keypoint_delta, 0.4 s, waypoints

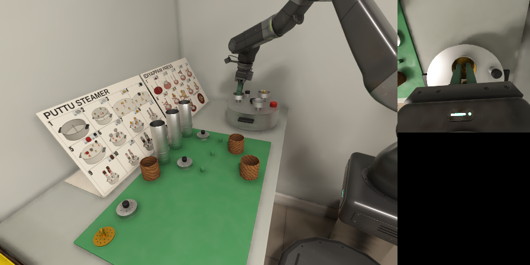R 187 333 942, -13 99 5, 40 0 92, 10. Base. Camera 468, -2 50 86, 100 4 0

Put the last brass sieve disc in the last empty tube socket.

R500494500495500488506500512 B500500500
